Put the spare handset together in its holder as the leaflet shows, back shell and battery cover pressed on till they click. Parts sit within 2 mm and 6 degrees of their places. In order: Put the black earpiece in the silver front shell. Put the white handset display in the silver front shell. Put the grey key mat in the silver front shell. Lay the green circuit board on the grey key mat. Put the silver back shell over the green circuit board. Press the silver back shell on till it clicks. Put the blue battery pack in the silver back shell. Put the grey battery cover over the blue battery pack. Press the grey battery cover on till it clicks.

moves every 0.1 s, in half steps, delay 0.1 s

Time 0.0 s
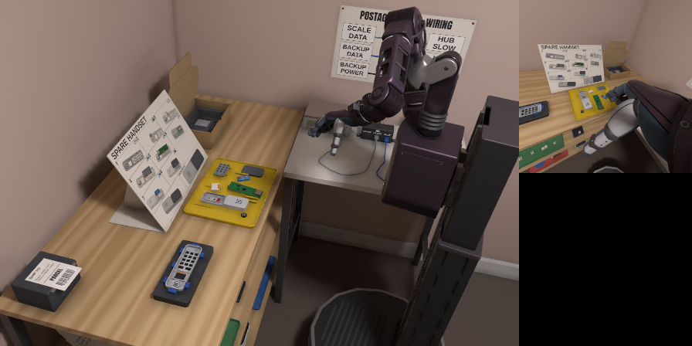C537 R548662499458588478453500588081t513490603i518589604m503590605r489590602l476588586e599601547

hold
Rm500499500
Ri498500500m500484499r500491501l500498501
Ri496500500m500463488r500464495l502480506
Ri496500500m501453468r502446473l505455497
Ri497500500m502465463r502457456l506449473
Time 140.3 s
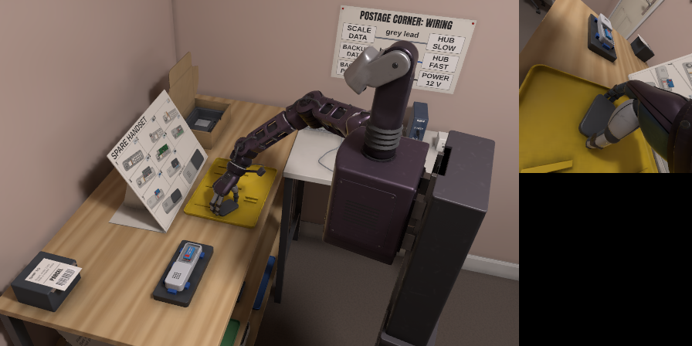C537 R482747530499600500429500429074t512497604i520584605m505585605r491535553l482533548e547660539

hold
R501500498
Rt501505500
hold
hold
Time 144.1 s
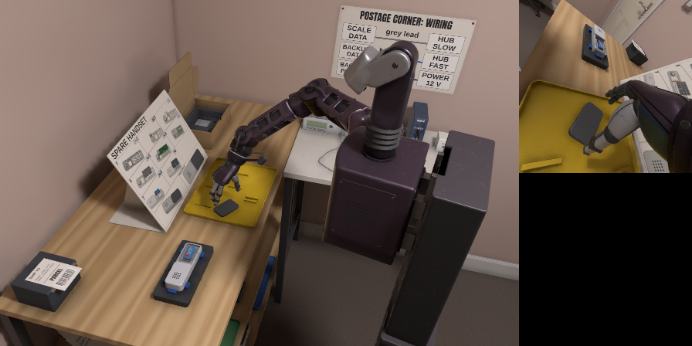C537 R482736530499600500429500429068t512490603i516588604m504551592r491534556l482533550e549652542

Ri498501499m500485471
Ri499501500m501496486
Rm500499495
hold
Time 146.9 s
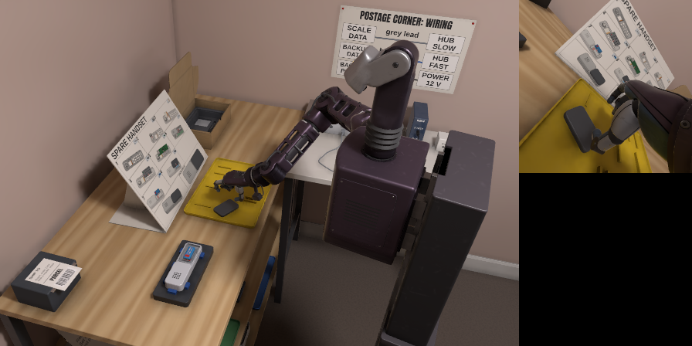C537 R483736530474595517411469534034t513508596i513571596m505536560r492534553l482533548e559660543

R498502499484534494500t500498498i500501499m500500503r500500502l500499502
R498502499482532488500r500500502
R496502499483530484500t500499499l500500501e470486495
R498502500482526480500r500500501l500500501
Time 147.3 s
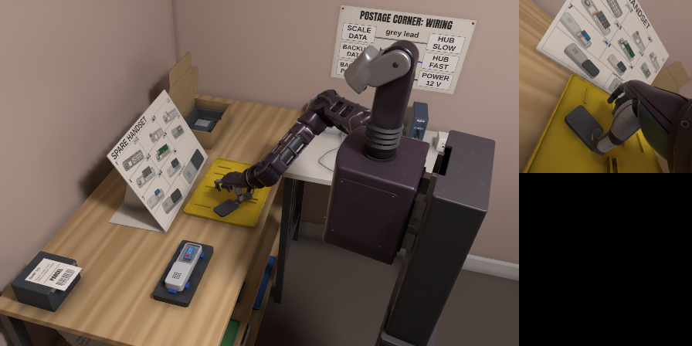C537 R482737530484598510421481558036t513506594i513572595m505536562r492534555l482533550e555660542

R496504501484524477500
R498506500486518479500
R498508499490512484500
R500512498493506489500
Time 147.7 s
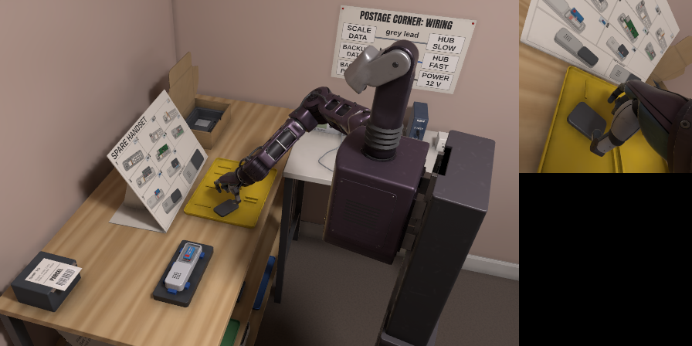C537 R482739530498600502427497569035t513506594i513572595m505536562r492534555l482533550e550658541

R500514498497504495500
R501512498
hold
hold
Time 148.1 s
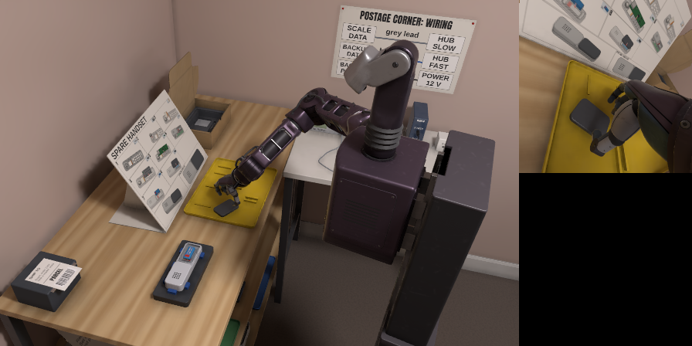C537 R482741530500600500429500570035t513506594i513572595m505536562r492534555l482533550e549659541

hold
hold
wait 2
R498518499
R496538499
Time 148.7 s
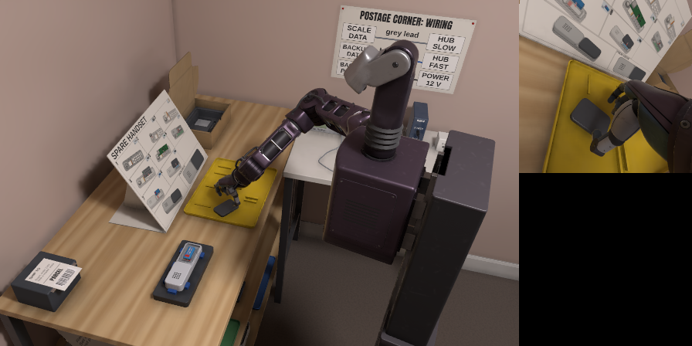C537 R482743530500600500429500570035t513506594i513572595m505536562r492534555l482533550e549659540

R498544499
R500534498
R501522498e492510494
R501514498
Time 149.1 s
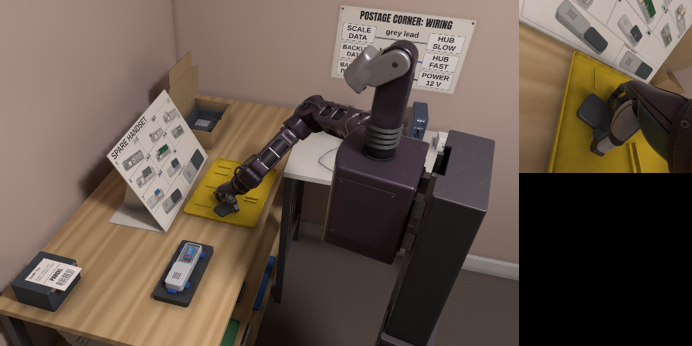C537 R482749530500600500428500570035t513506594i513572595m505536562r492534555l482533550e547664538

R500506500
hold
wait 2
Rt500505497i500495497
hold
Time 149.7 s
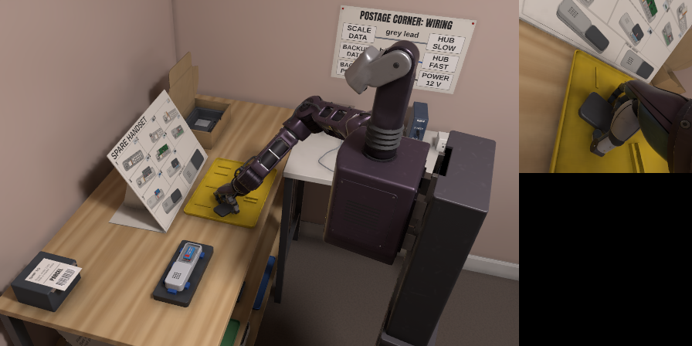C537 R482750530500600500429500570035t513506594i513572594m505536562r492534555l482533550e546664538

hold
Rt500501500i500499500
R501500498t500504500i501495500m500500498r500500499l501500499
Rt500509500i501491499m500500497r500500497l501500498
Rt500510499i501489498
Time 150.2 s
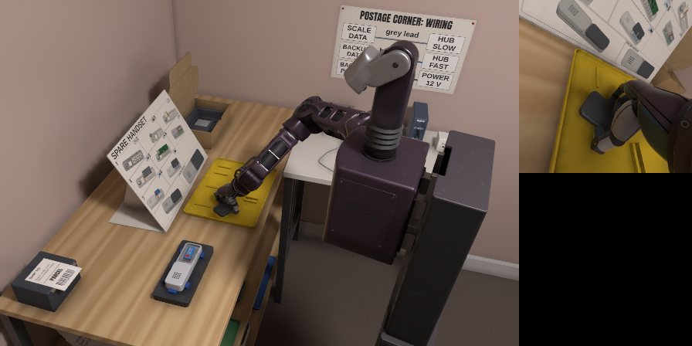C537 R482750530500600500429500570029t513511592i513568592m505536561r492534554l482533549e546664538

Rm500500497l501500498
Rt501510497i502489496m500500497r500500498l501500498
Ri502489497r500500498
Rm500500497r500500498l500500498
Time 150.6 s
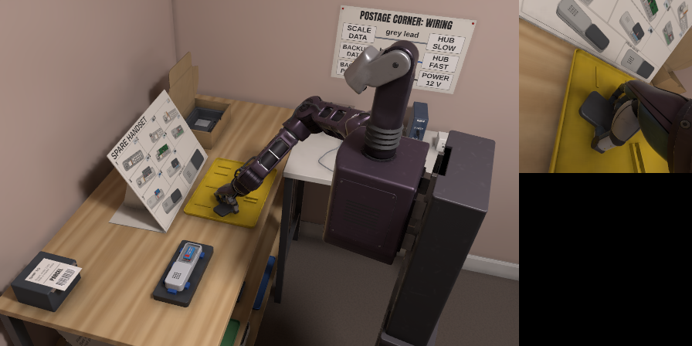C537 R482750530500600500429500570028t513512591i513568591m505536557r492534552l483533547e546664538

R500498498
R499482496m500500498r500500498l500500498
R499462494501500504500m500500498r500500498
R497440488507498513500
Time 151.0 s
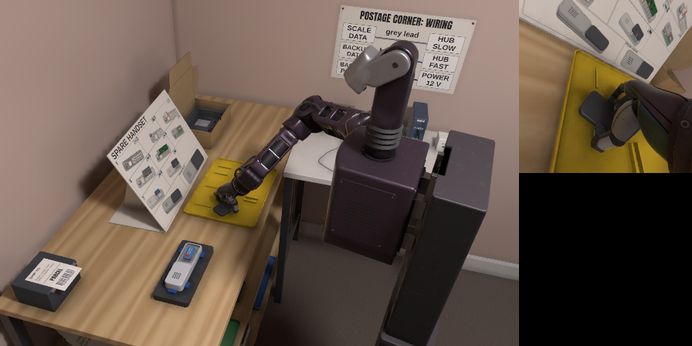C537 R482747530499600500429499570028t514512591i513568592m505537555r492533550l482533545e547662539

R495430481512496522500
R493432473515492527500t500509498m500501499r500501499l500501499e517486510
R489440466516490531500
R484448454518488531500
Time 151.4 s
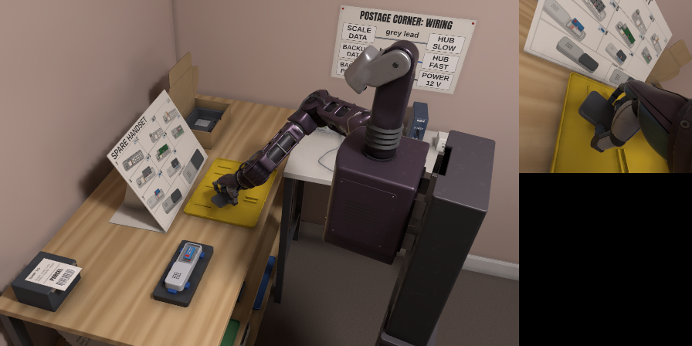C537 R479733525480597510427478565028t513512591i513568592m505537553r492534548l482534544e551660541

R479452443516486531500
R470460423513482526500r499501499l500501499e474514486
R464468408509476518500e458510480
R459480397505472511500e448512472
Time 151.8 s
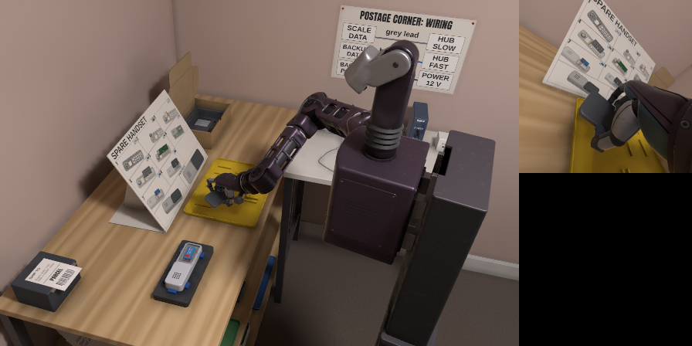C537 R474726513465593514425464555028t513512591i513568592m505538553r491535548l482535543e547662539

R458490393501472506500e444514467
R462500392500472500500e443516463
R465504393499472496500e443512461
R468508397496472491500e445506460
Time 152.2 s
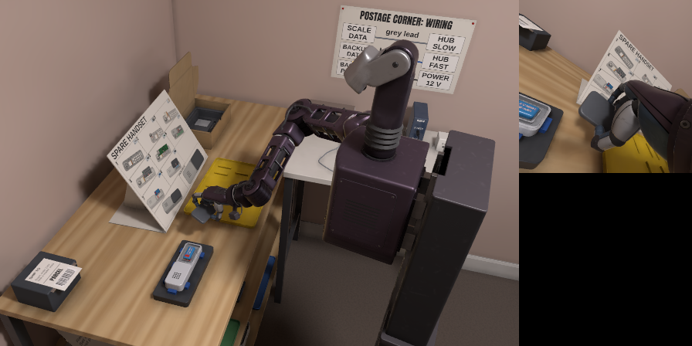C537 R466726492462592508416462540028t513512591i513568592m505538553r491535547l482535543e535665532

R470512406494474483500e447496462
R475512426492480475500e452486467
R481514443490484469500e460482473
R485514458490488468500e465478478
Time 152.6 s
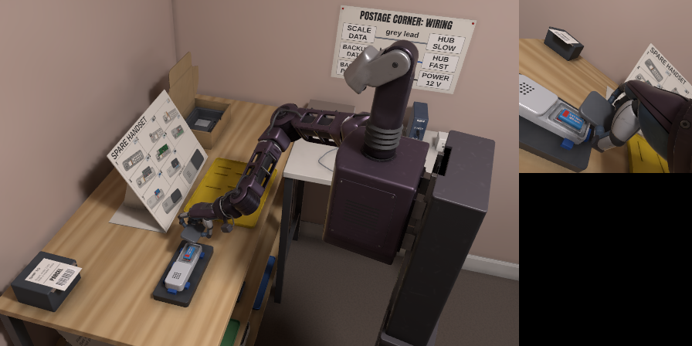C537 R461729476478598497406480528028t513512591i513568592m505538553r491535547l482535543e526663525

R489518466490490469500e470480479
R492522475492492475500e476488479
R493528481494494483500e485502483
R497528488e493510487
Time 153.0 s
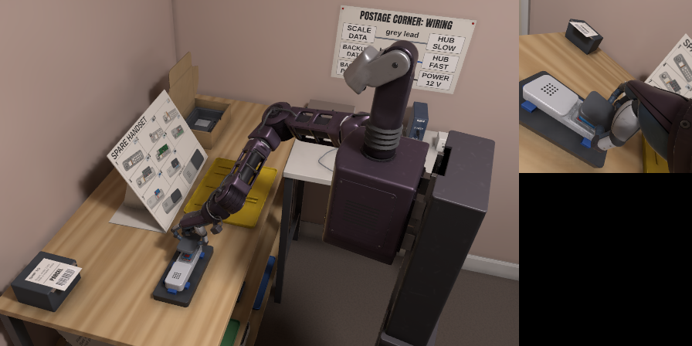C537 R460734472493599491403496524028t513512591i513568592m505538553r491535547l482535543e521661521

R500524492499500496500
R501514498
R500504498500500500500
hold
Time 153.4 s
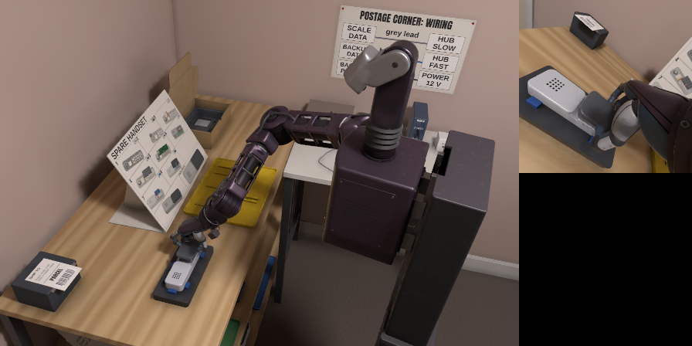C537 R460736471494599491403497524028t513512591i513568592m505538553r491535547l482535543e520663519

hold
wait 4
R501500498504500499500
R501502498507498496500
R501506498511498493500
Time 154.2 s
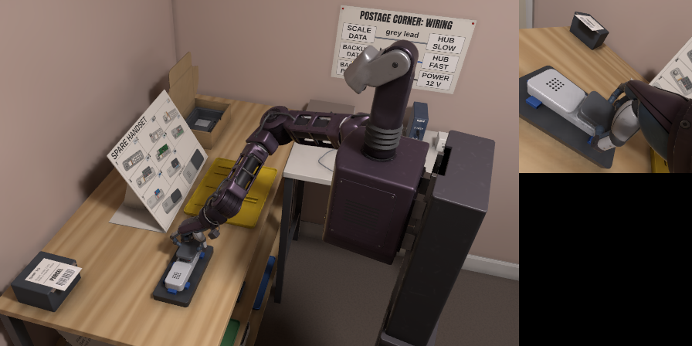C537 R460736471495600493403497523028t513512591i513568592m505538553r491535547l482535543e520662519

R501510498511498493500
R501514498
R501516498503500497500
R501514498502500500500
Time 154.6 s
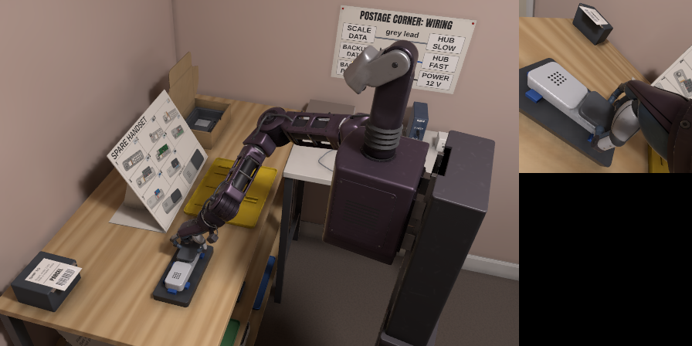C537 R460739471499600497403499522028t513512591i513568592m505538553r491535547l482535543e518663517

R501510496
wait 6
Rt500505499i500494499
R500498498t499500500i500499500
R500494498t499498500i500502501
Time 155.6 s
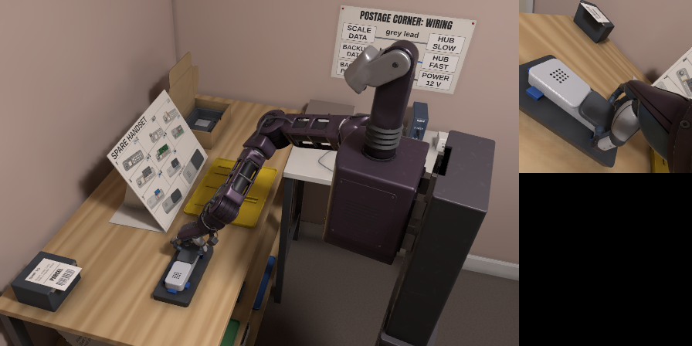C537 R460740471499600498403499522030t513511591i513569592m505538553r491535547l482535543e518664516

R500488498t500496502i500504503
R501486498t500493505i500506506m500499502r500500501l500500501
R500486498t500493505m500500505l501498502
R500490498t500496503i500502502m500499506r500499505l500499504
